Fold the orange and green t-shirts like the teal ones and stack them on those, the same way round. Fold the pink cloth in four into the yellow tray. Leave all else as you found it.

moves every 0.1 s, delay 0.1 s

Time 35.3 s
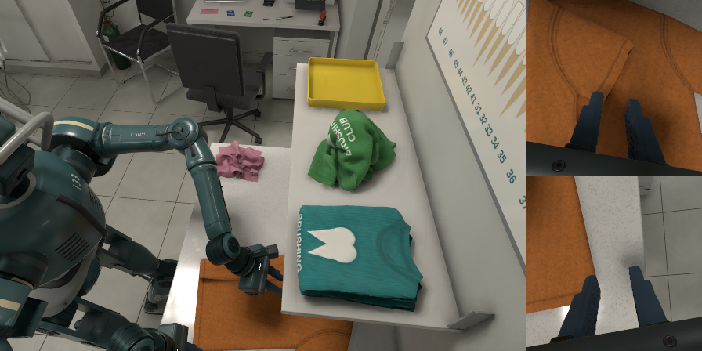C551 R469707277540591502503500400031e401663216 L513707320563577488481500402024e454644395

R549500481500500487500e503502501 L457502495502498510505
R555501484500500488500 L457502493502498510500
R557501486500500488500 L459501491502498510500
R555501491501500489500 L462502490502498510500
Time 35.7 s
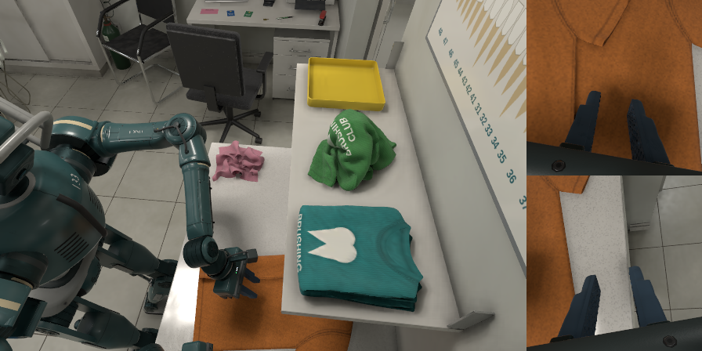C551 R488707270555583502503500400031e402664217 L495708318551585491484500401029e454640395

R551501494501500491500 L466502488501498509500
R547503498500500494500 L470503486501499508500
R545505500500500496500 L472504483501499507500
R543507502500500496500 L475506480501498506500
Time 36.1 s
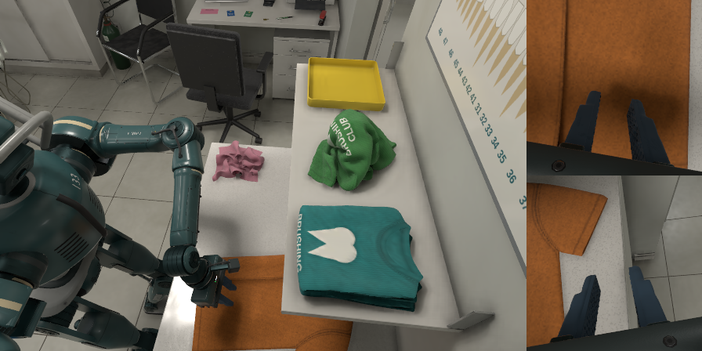C551 R509708267565576502503500400031e412667222 L481709313540591494486500401029e453640390

R541508504 L477508477501498505500
R538509506500500497500 L479509475501499505500
R537508508 L482510475500499505500
R534509508501500498500 L484509475500499504500
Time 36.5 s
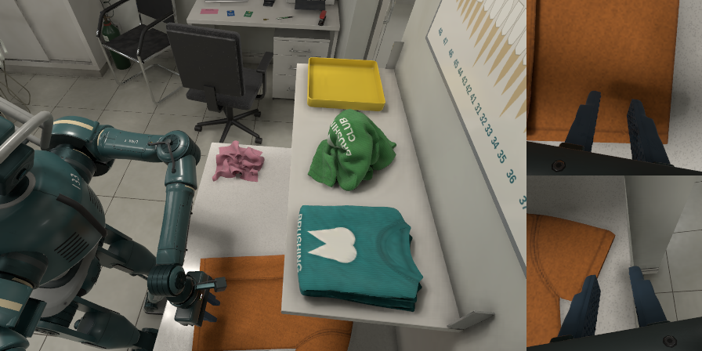C551 R526711268568573502503500400031e423670230 L471712304533594496488500401029e451643380

R531508509501501498500 L485509476500499504500
R527508509500501498500 L488508478500499503500
R523506509500500498500 L491507481500499503500
R514504507 L495504488
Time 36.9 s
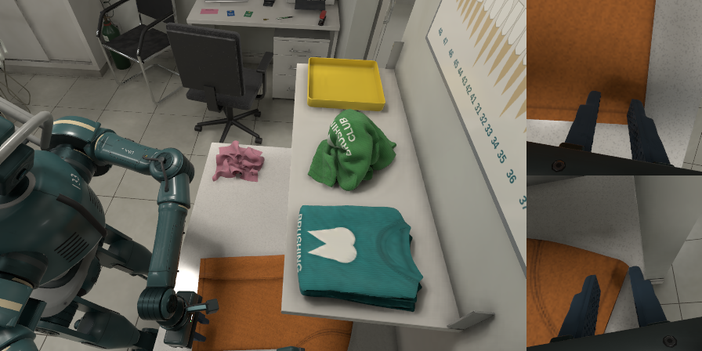C551 R539714271570572502503500400031e431672240 L465716294527596497490500400029e448647370

hold
L499500500500500500500
R500500500
hold
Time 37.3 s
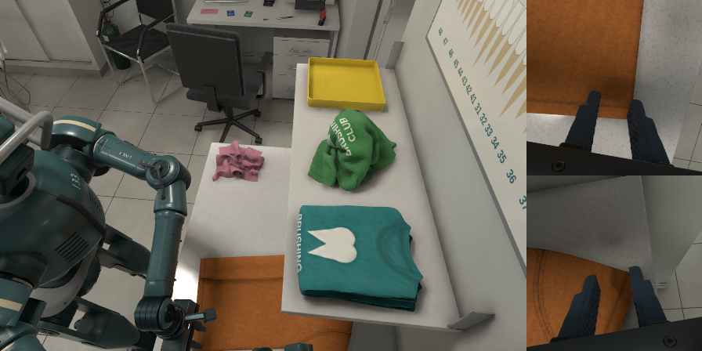C551 R543715273570571502503500400031e434673243 L463717291526597498491500400029e446649366

L501501500
R501504501 L500504500
R502509501 L500508500
R503515501 L499513500
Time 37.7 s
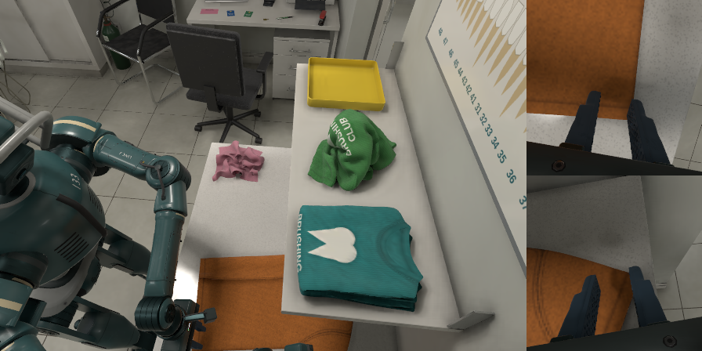C551 R543715273570571502503500400031e434673244 L464717291526597498491500400029e446649366

R503516501 L499515500
R502515501 L499514500
R502512501 L500511499
R501507501 L500506500
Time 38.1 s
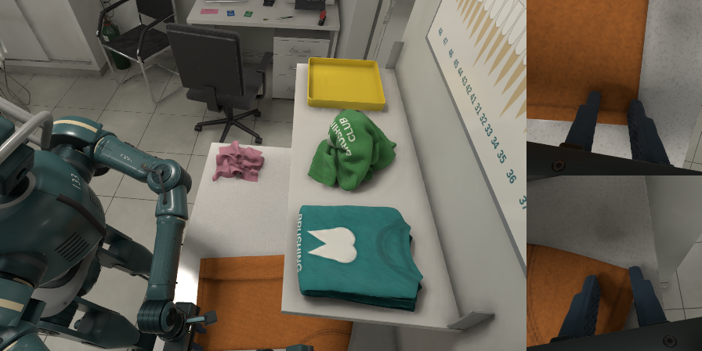C551 R544722273570571502503500400031e435676246 L463723291526597498491500400029e446652366

R500504501500500500497
R500504500500500500509
hold
hold
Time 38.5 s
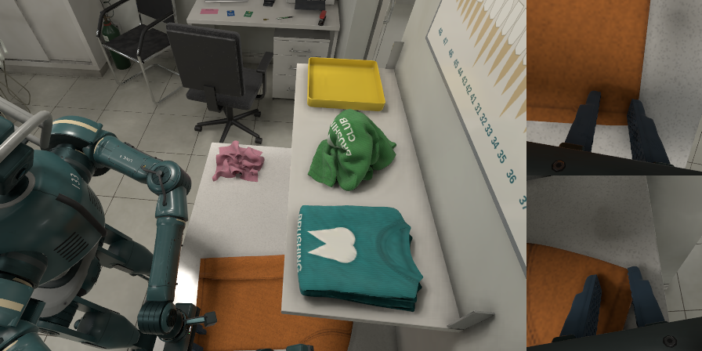C551 R545723274571570502503500400030e435676246 L463724291526597497491500400029e446653366

hold
R500504500500500501495 L501502501500500500497
R500504501500500501490 L501502502500500500491
R500504502 L501502503
R500504503500500501495 L501502503501500500495
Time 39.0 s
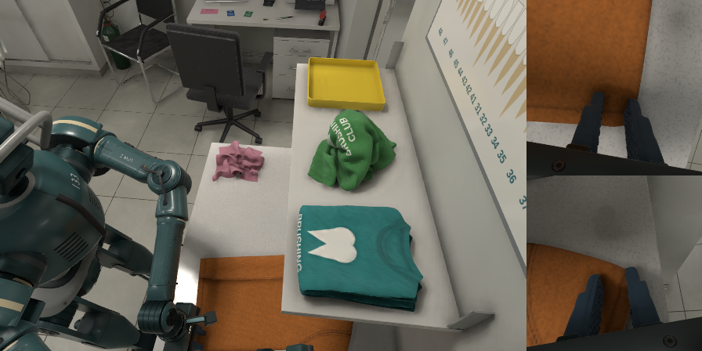C551 R545723274571570502503500400020e435676246 L463724291526597497491499400020e446653366

R500504503 L501502503
R500504502500500501495 L500503503501500500495
R499504503 L500503503
R499504503500500501497 L500502503500500500497
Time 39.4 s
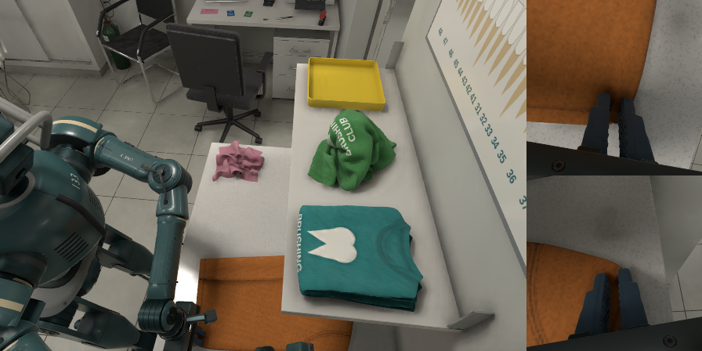C551 R545723275571570502503500400010e435676247 L463724292526596498491500400010e447652367

L501502504
R500504502500500501495 L501503504
hold
R500504502 L501503503
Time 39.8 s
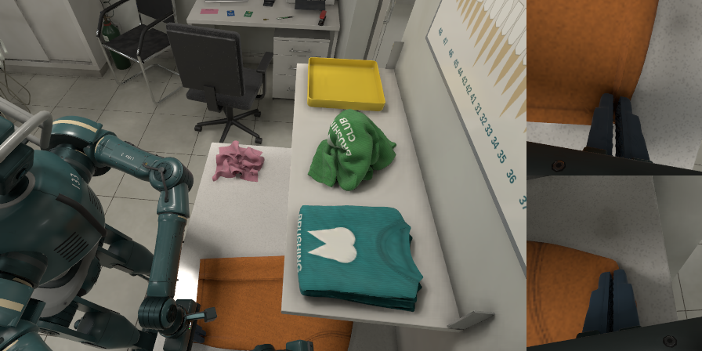C551 R544723276571570502503500400002e435676247 L463724293526596497491500400005e447652368

hold
hold
R500504501
hold
hold
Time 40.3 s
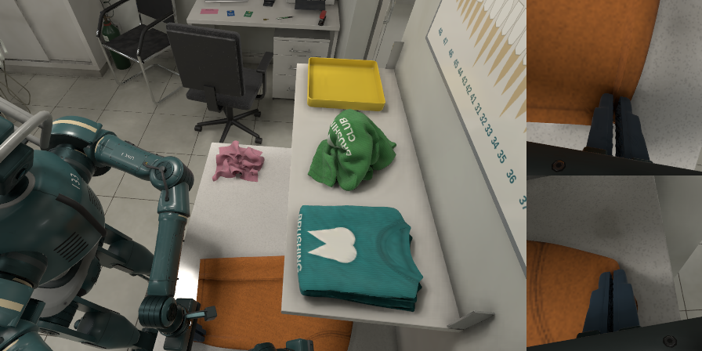C551 R544723276571570502503500400002e435676247 L463724294526596497491500400005e448652368

hold
R500499501500500500500 L500499501499500501500
R500493502500499498500 L500496501497499501500
R500487503499499497500 L500495501495498501500
R500483504499499496500 L500494502494498501500
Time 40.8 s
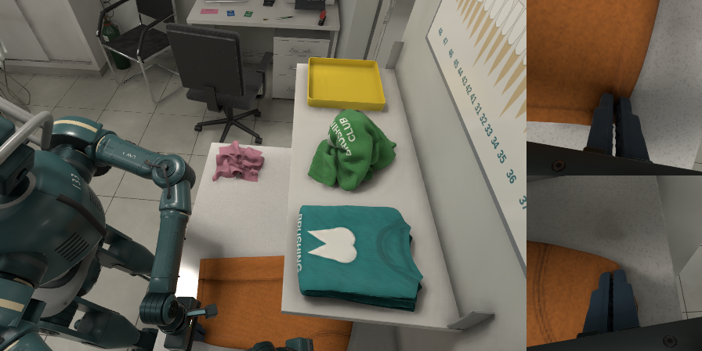C551 R545721277572569502504499400002e435676247 L463723294526597495492497400005e448651370

R500482507499499496500 L500494502493498501500
R500482511499498496500 L501494503492498500500
R500480515499498495500 L501494504492498500500
R500479519499498495500 L500494505491498500500
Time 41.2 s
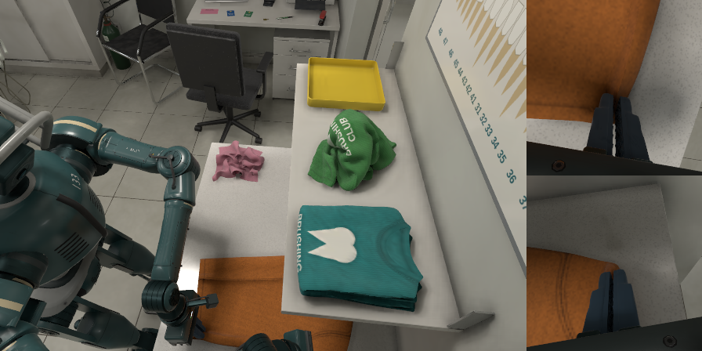C551 R544714280576565503506498400002e435674245 L463720295525596485495486401005e451650376

R500480524499498495500 L500493506490498501500
R500481529499498496500 L499493508490498501500
R499484534498497497500 L500494509491499501500
R499485538498497497500 L500495510491499500500
